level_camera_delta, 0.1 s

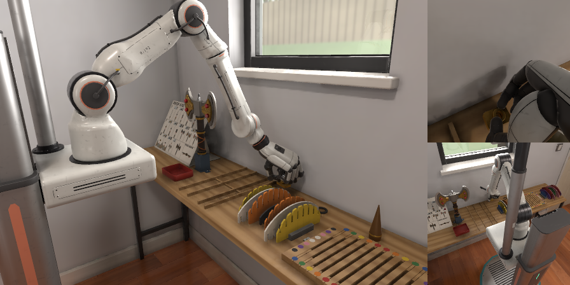R 257 515 1122, 8 97 21, 94 0 -34, 9, tips 24 44 155, 25 85 157, 9 63 95, -14 59 85, -31 58 77. Base. Camera 555, -1 29 96, 100 4 0

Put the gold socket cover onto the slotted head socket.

R501500501500500500491t500503499i500496499m500500500r500500500l500500500 B500500500
